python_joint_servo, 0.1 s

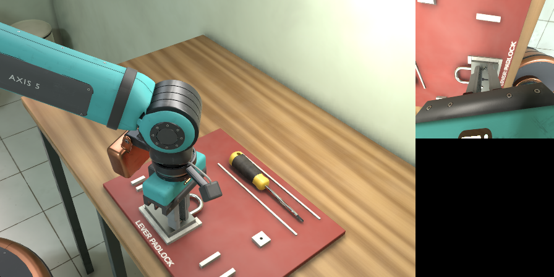R joints 49 0 112 0 68 -149, 435 -438 42, 0 0 -100, -99 -17 0, 15. Camera 117 -820 641, 55 53 -64, 69 -72 0
arm.servo_j([0.864, 0.007, 1.953, -0.001, 1.182, -2.607])
arm.gripper.move(0.015)

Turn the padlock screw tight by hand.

arm.servo_j([0.864, 0.008, 1.951, 0.000, 1.185, -2.416])
arm.gripper.move(0.000)
